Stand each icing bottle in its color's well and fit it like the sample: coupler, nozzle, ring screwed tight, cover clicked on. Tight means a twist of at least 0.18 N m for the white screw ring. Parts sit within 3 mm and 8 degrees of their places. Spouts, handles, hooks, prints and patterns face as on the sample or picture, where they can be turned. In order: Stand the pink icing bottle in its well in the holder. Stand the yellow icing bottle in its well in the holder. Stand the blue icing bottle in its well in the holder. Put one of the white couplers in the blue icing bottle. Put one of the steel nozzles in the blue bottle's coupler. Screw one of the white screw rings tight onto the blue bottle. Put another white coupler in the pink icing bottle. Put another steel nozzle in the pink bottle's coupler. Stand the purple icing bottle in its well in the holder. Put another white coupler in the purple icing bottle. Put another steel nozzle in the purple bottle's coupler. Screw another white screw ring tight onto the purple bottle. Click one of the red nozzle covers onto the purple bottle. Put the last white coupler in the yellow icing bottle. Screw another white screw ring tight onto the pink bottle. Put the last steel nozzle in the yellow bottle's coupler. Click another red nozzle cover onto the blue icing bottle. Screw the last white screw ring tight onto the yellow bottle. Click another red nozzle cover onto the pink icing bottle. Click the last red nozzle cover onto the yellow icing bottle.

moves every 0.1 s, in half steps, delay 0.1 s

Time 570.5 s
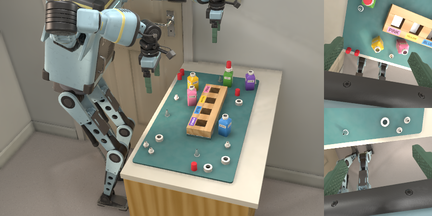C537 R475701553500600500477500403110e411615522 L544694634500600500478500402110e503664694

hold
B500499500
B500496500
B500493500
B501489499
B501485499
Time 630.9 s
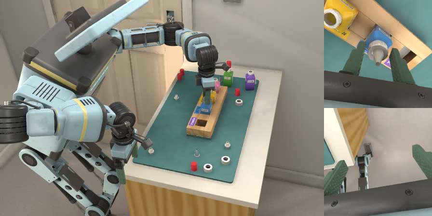C537 R455725465500600500473500404110e391644431 L528739576500600500519500402042e496693645

L500500500500388500500
L500500500500388500500
L500500500501390498500e500502500
L500500500501392498500
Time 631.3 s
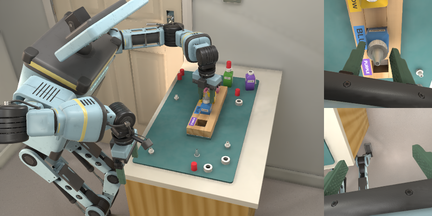C537 R455725465500600500473500404110e391644431 L528739576500600500586500449042e496694644

L500500500500398500500
L500500500500436500500
L500500500500476500500
hold
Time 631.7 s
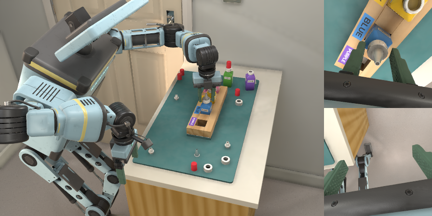C537 R455725465500600500473500404110e391644431 L528739576500600500600500506042e496695644

hold
L500500500500548500487e499494504
L500500500500592500500
L500500500500608500500
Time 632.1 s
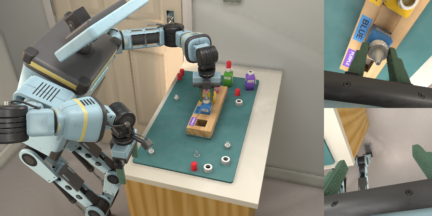C537 R455725465500600500473500404110e391644431 L528739576500600500598500482032e496695644

L502500501500610500500e501492503
L502500501500612500497
L500502500500610500500
L500504500500610500500
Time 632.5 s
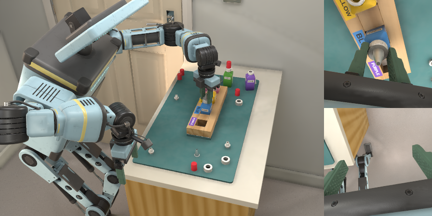C537 R455725465500600500473500404110e391644431 L528739576500600500553500415032e496694645

L500504500499610502500e500496500
L502504501499612502500
L502504501500610500500
L500500500500490500500
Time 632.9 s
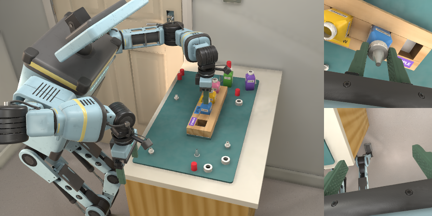C537 R455725465500600500473500404110e391644431 L528739576500600499474500403032e496693645

hold
hold
hold
hold
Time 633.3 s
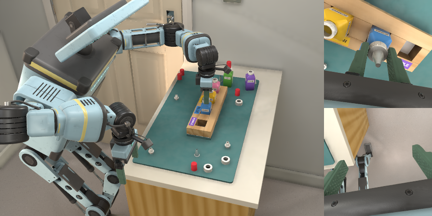C537 R456725465500600500473500404110e391644431 L528739576500600500488500401031e496694645

L497502501502512501495e500492500
L497502501502526501500
R500500500 L499502502502532501500
L499502502502532501500
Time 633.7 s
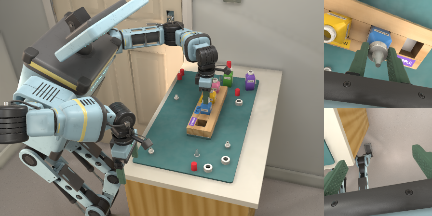C537 R455725465500600500473500404110e391644431 L528739575500600500476500403031e496693645

L499502502502534501500
L497502501502534501500
L500500500500490500500
hold
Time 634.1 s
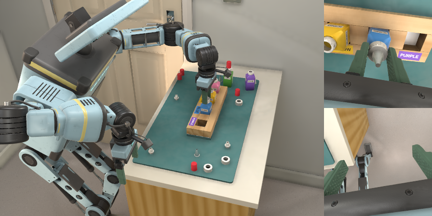C537 R455725465500600500473500404110e391644431 L528739575500600500459500409031e496693645

L500500500
hold
hold
L500500500500498500512
hold
